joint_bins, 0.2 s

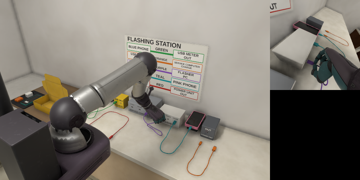R joints 14 76 34 78 86 -60 -17, 646 -30 968, 30 8 -95, 0 -100 -9, 0, tips 18 39 106, 19 54 108, 7 45 63, -10 42 57, -22 41 51. Torso joints 935. Base. Camera -258 -480 1723, 73 50 -47, 56 -83 -2

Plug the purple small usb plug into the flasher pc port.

128 128 128 126 129 128 126 0 128 128 128 128 128 128 128 128 128 128 128 128 128 128 128 128 128 128 128
